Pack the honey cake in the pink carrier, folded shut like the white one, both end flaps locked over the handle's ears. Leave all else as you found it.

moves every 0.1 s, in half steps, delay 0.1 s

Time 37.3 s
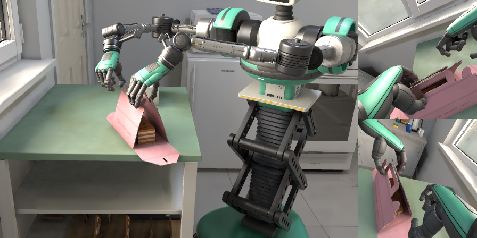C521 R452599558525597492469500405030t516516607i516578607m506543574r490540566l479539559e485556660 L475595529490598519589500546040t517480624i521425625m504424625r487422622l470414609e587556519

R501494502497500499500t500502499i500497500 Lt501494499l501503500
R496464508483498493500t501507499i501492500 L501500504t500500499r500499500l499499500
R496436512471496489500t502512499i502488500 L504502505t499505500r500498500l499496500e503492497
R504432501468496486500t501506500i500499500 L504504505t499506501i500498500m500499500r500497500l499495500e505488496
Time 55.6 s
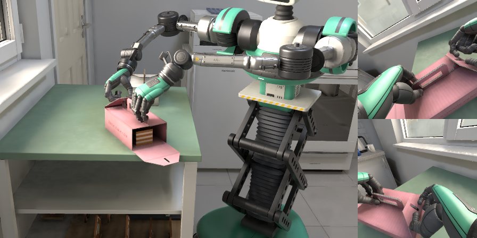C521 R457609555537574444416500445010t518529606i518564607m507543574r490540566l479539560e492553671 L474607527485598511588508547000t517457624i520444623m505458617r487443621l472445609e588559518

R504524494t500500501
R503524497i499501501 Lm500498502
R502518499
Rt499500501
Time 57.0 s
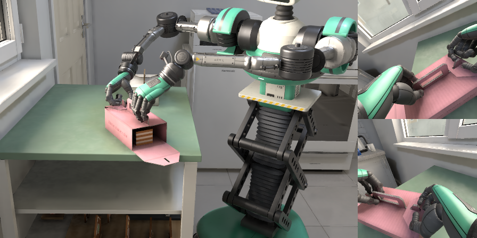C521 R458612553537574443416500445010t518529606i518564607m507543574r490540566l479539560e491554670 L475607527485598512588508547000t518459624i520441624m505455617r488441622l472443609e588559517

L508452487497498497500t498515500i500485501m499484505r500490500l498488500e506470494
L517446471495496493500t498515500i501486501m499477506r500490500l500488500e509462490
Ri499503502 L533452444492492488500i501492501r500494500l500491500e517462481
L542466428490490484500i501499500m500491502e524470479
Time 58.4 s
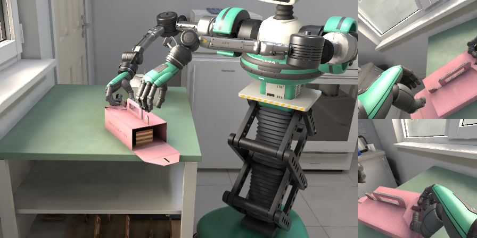C521 R458612553537574443416499445010t517529606i517566608m507543574r490540566l479539560e491554670 L483594514494600505586503551031t515476624i521430625m504430625r488430622l472428609e592550513

Rt498498501
hold
Lt500501500i500499500
Ri499501501 Lt499507501i499491502m501508495r500504498l501501500
Lt499520502i497478502m501519481r501518488l503512496
Lt500529500i495473500m502525462r502530467l506528483
Lt500528497i495475496m502517462r502525456l506531465
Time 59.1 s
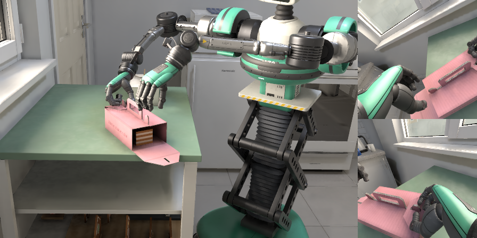C521 R458612553537574443416499445010t517529606i517565608m507543574r490540566l479539560e491554670 L483594514494600505586503551045t515489626i519414628m505445612r488442614l474436607e592550514

Lm501506471r501511462l504520459
Lt500508498m500501489r501501478
Lm500500495r500498493
Lm500500497r500499496l501500496
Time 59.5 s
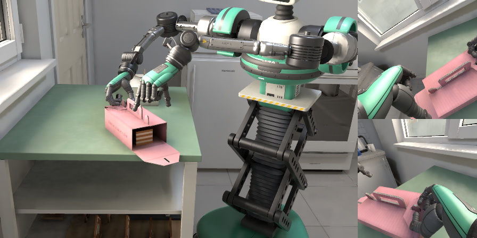C521 R458612553537574443416499445010t517529606i517565608m507543574r490540566l479539560e491554670 L483594514494600505586503551069t515512623i515399625m506457577r490460569l479462564e592550514

Lr500500498
L499502498t500499500i500501500r500500498l500499497
L512510479497500499500t500493501i500506500
Ri500501500 L525518457497498497500t500488501i500510500
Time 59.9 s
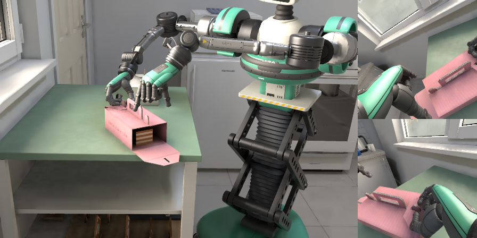C521 R458612553537574443416499445010t517529606i517565608m507543574r490540566l479539560e491554670 L483594514494600505586503551067t515511623i515402626m506457574r490460566l479462561e592550513

L536524441499496496500t500486500
L538524440498498494500t500488495i500509491
Rt498498501 L536526441496498495500t500488488i500511484
L533528444496498495500t501488484i501510484e527504480
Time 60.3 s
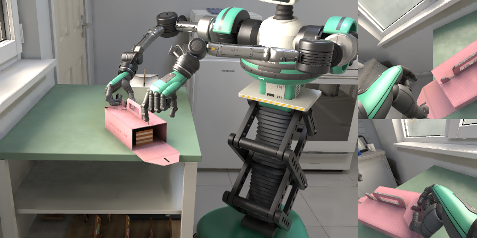C521 R458612553537574443416500445010t517529606i518565608m507543574r490540566l479539560e491554670 L490599502496600503585502553043t515494622i515415621m506457574r490460566l479461560e597552508

Ri499500501 L532532446496496495500t501490487i501509490
L530536451t501489493i501510497
Rt498498502 L527548457t501490497i501510499
L524554460499500498500t501489499i501505499
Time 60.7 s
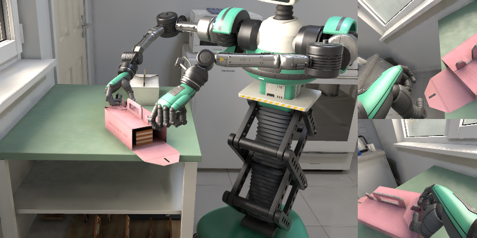C521 R458612553537574443416500445011t517529606i517565608m507543574r490540566l479539560e491554670 L497606492499600500584501554023t516480607i517428608m506457574r490460566l479461560e603554505

L522562465t501494500i501503500
L519564470t500501499i501504498m500500499r500500499l500500499
L515564478t500506500i500501500m500499500r500501500
Rt499499501 L510558486t500499500i500502500r500500501e504522501
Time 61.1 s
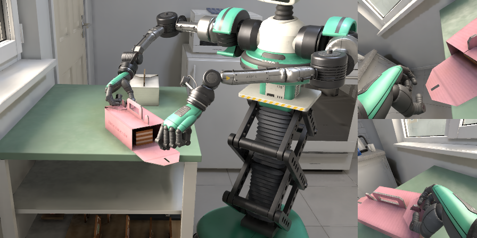C521 R458612553537574443416500445011t517529607i517565608m507543574r490540566l479539560e491554670 L501619485500600500584500554014t517474606i518434607m506457574r490460566l479461560e607560503

R501512502502502499500 L504554492t500497500m500500501r500500501e499518503
Rt499499500 L499548498t500496500e496518506
L498548501t500497499i500505499m500500499r500500499
L498544501t501490496i502511495m500500497r500500497l500499498
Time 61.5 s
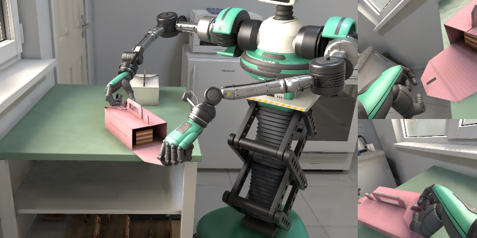C521 R458612553536574443416499446011t517529606i517565608m507543574r490540566l479539560e491554670 L502629483499600500584500554012t517472606i518435607m506456574r490460566l479461559e607565503

Ri499500500 L499534503t500499500i500500501m501500500r500500499l500500501
Lm500500501r500500501l500500501
Lm500500502
Lt500502501i499497500
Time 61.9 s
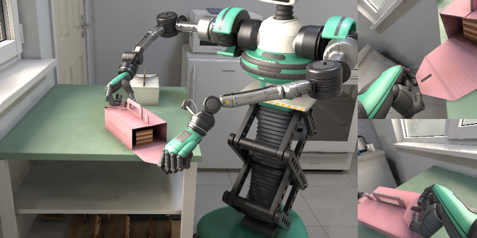C521 R458612553536574443416499446011t517528606i517565608m507543574r490540566l479539560e491554670 L502635483499600500584500554008t517470606i518437608m506456574r490460566l478461560e606568504

Rt499500500
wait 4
L485500518
Rt499501500 L473498533503500501500
L475482532513500508500
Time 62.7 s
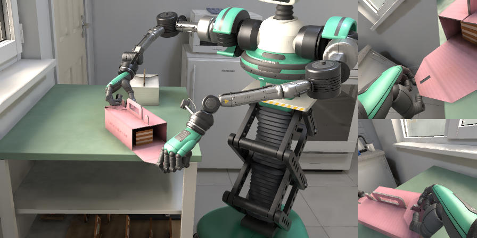C521 R458612553536574443416499446011t517529606i517565607m507543574r490540566l479539560e491554670 L500635486499600500584500554010t517471606i517435608m506457574r490460566l478461560e605568505

L486464515527498516500
L491452510536500525500
Rt499500500 L491450512542500528500i500501500e536508483
Ri499500501 L492450513544500529500e533512486
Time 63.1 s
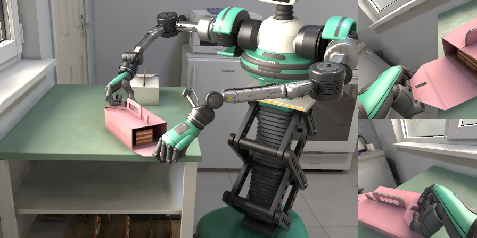C521 R458612553536574443416499446010t517529605i518565607m507543574r490540566l479539560e491554670 L497627490487597519584501555011t517471606i517434608m506457574r490460566l478461560e607569504

L490448514544500529500e526518491
L486446520542500528500
Ri499501502 L478442529536500525500
L472440542528500520500
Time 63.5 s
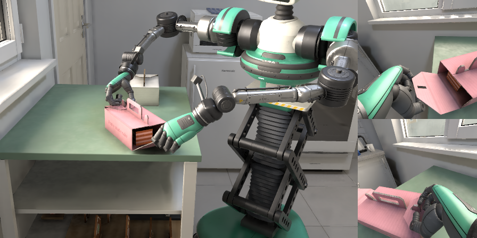C521 R458612553536574443416499446010t517529605i518565607m507543574r490540566l479539560e491554670 L494615495469583547584500555010t517471606i517435608m506457574r490460566l478461560e613572502

Rt499499501 L467446545519500512500
L480480528510500505500
L497514503
L501536497
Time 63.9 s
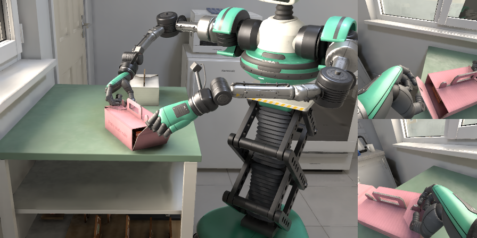C521 R458612553536574443416499446010t517529606i518564608m507543574r490540566l479539560e491554670 L490608502463574556584500555010t517471606i517435608m506457574r490460566l478461560e612573503

L492530507
L476502534
Ri499502501 L464472553e474478505
Rt499499500 L461464558e472472506
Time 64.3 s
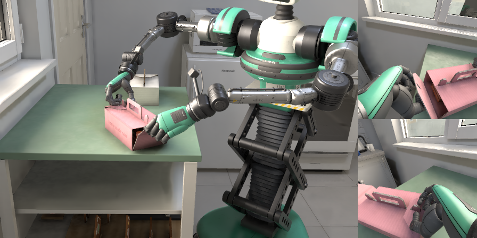C521 R458612553536574443416499446010t517529606i518564608m507543574r490540566l479539560e491554670 L487610505463574556584500555010t517471606i518435608m506457574r490460566l478461560e610576504

L469476545e475480509
L481488526
L493496509t501500500
hold
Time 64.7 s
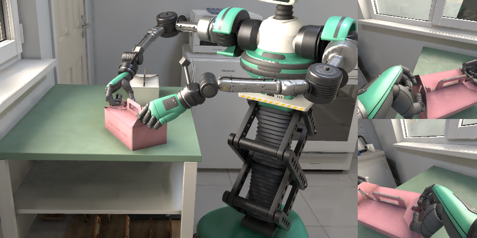C521 R458612553536574443416499446010t517529605i518565607m507543574r490540566l479539560e491554670 L482606514463574556584500555010t517471606i518435608m506457574r490460566l478461560e605572506

hold
L494500506
L489500512
Ri499502502 L487500517
L487502517
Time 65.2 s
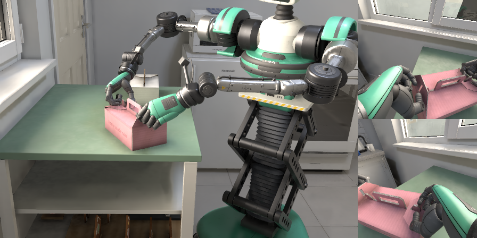C521 R458612553536574443416499446010t517529605i518565607m507543574r490540566l479539560e491554670 L481606515463574556584500555010t518471606i518435608m506457574r490460566l478461560e604572506

L488506519t500500501
Rt500499501 L489512517i500499501
L490516514
Ri499503502 L493520509
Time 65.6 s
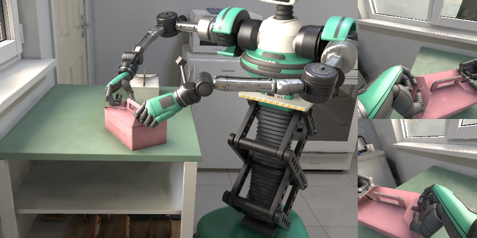C521 R458612553536574443416499446010t517529605i518565608m507543574r490540566l479539560e491554670 L479607518463574556584500555010t517471606i518435608m506457574r490460566l478461560e603572507

Rt500498500 L496522506
L497524503
Lt500501500
Rt500500501 L499514503
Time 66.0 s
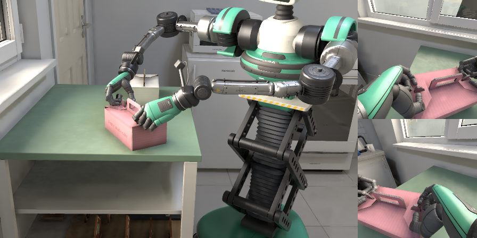C521 R458612553536574443416499446012t517528606i517565608m507543574r490540566l479539560e491554670 L478610519463574556584500555010t518471607i518435608m506457574r490460566l478461560e602573509

Rt500501500i500498499 Li499500500
Rt500504499i501496498m500500498r500500498l500500498
R500510500t500504499i501495498l501500498 L498510501t499504501i499497501
R499496503t500499506i499501506 L501498497500500500500t498509500i498490501
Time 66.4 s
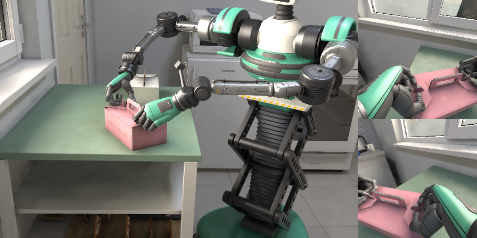C521 R458612553536574443416499446009t518529605i518563606m507543573r490540565l478539559e491554670 L478610519462574556584501555010t518471606i518435607m506457574r490460566l478461560e602574509

R494478508500500500500t500487515i497516516m500500501r500500501l500500501 L504482492t496518503i497482502
R486454522t497475518i497526518m500500502 L513458476t496522508i496474510
R479438537501500502500t498478512i498523511 L524438466t498516514i498481517e523468475
R484434544508500506500t499486505i500515504 L534436465492500494500t500509514i500492514
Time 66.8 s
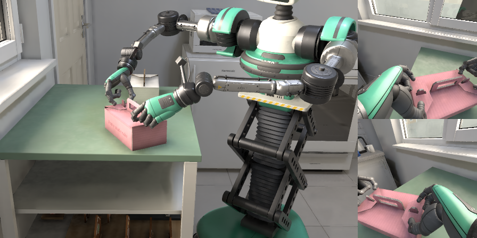C521 R456606556536574443416500446036t517512622i515583624m507543574r490540565l478539559e492552672 L480604516462574556584501555042t514491612i514412615m506457574r490460566l478461560e603572507

R492442543519500512500t499494501i500505501 L539440473483500487500
R499450540527500516500 L538448482475500483500t502500504
R503456539530500519500 L538454487470500481500t502499501
R505458539530500519500e511498513 L538458489469500479500t501501500
